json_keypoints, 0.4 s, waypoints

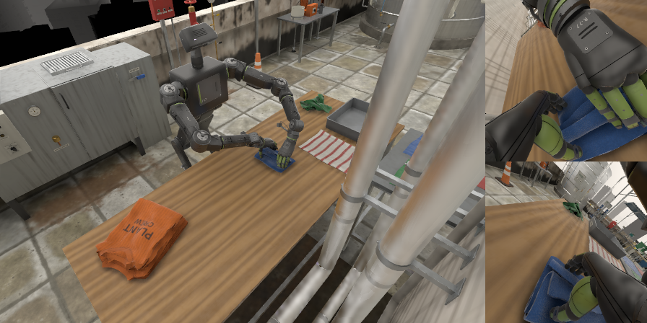R 428 128 33, 1 14 -99, -3 99 14, 80, tips 15 -1 124, 21 94 126, 4 94 125, -13 95 122, -28 95 107. L 554 140 37, 0 14 -99, -10 99 14, 80, tips 14 1 124, 21 -94 125, 5 -95 125, -13 -94 122, -27 -94 107. Base. Camera 1228 -813 1113, -54 49 -68, 70 71 -4
{"right": {"points": [426.3, 111.9, 152.3, 429.0, 78.8, 26.7, 426.4, 177.6, 40.2], "thumb": [14.9, -0.8, 124.2], "index": [21.2, 93.9, 125.6], "middle": [3.8, 94.1, 125.5], "ring": [-12.8, 94.7, 121.7], "little": [-28.0, 95.5, 106.9]}, "left": {"points": [554.8, 122.9, 156.3, 549.6, 189.1, 44.5, 559.2, 90.5, 30.4], "thumb": [14.5, 0.5, 124.4], "index": [21.0, -94.4, 125.3], "middle": [4.6, -94.6, 125.1], "ring": [-12.9, -94.3, 121.9], "little": [-27.4, -94.4, 107.3]}, "base": [0.0, 0.0, 0.000]}

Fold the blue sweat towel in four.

{"right": {"points": [423.9, 126.1, 151.9, 426.9, 93.9, 26.2, 424.4, 191.4, 39.8], "thumb": [15.1, 0.9, 124.4], "middle": [3.8, 94.3, 125.5], "little": [-27.6, 95.0, 107.5]}, "left": {"points": [553.4, 131.0, 155.7, 548.3, 196.8, 44.0, 557.6, 99.4, 29.9], "thumb": [14.6, -0.1, 124.4], "index": [21.4, -93.8, 125.4], "middle": [3.8, -93.8, 125.2], "ring": [-12.9, -94.5, 121.9], "little": [-27.7, -94.6, 107.5]}, "base": [-0.8, 0.9, 0.000]}
